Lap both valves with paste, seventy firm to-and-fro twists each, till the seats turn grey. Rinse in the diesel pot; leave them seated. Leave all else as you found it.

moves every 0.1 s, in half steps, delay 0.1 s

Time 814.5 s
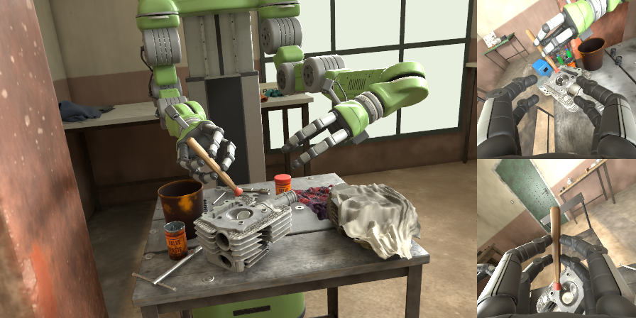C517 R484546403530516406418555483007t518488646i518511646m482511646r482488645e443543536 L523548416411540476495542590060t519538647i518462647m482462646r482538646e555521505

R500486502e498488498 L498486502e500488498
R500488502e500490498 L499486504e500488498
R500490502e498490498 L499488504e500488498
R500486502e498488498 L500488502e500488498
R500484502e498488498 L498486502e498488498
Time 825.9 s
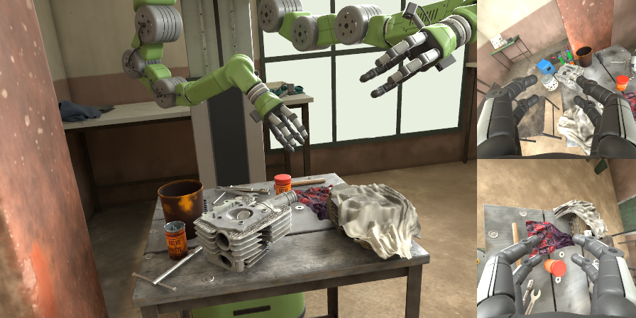C517 R532561481553574459499452412050t518467646i518533646m482533646r482467647e440529555 L564518422411540476495542590060t519538647i518462647m482462646r482538646e578492502

hold
hold
hold
hold
hold
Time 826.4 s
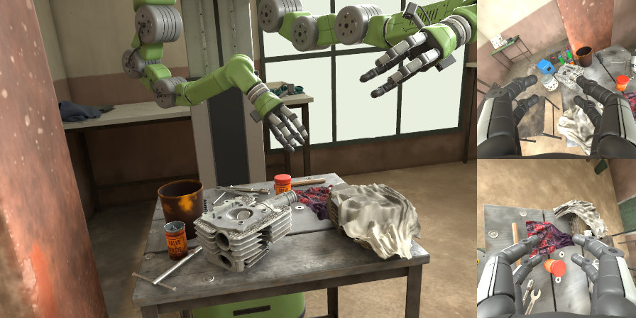C517 R532561481553574459499452412050t518467646i518533646m482533646r482467647e440529555 L564518422411540476495542590060t519538647i518462647m482462646r482538646e578492502

done
